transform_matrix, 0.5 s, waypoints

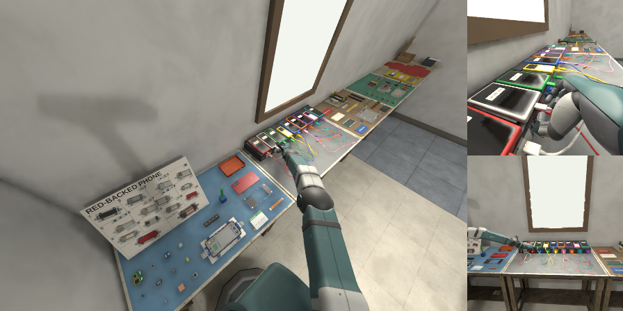R 648 609 58, -3 68 -73, 100 1 -3, 13, tips 17 28 107, 17 67 108, 6 44 74. Base. Head 52 50. Camera -13 234 825, 40 51 -77, 79 -62 0
matrix: 0.014 1.000 -0.026 0.648 0.729 0.008 0.685 0.609 0.685 -0.028 -0.728 0.058; gripper: 0.013; thumb: 0.017 0.028 0.107; index: 0.017 0.067 0.108; middle: 0.006 0.044 0.074
base: 0.000 0.000 0.000
head: 0.908 0.873

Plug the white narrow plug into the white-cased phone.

matrix: -0.014 1.000 0.011 0.647 0.706 0.002 0.708 0.596 0.708 0.018 -0.706 0.056; gripper: 0.011; thumb: 0.017 0.030 0.107; index: 0.017 0.064 0.108; middle: 0.006 0.044 0.075
base: 0.000 0.000 0.001
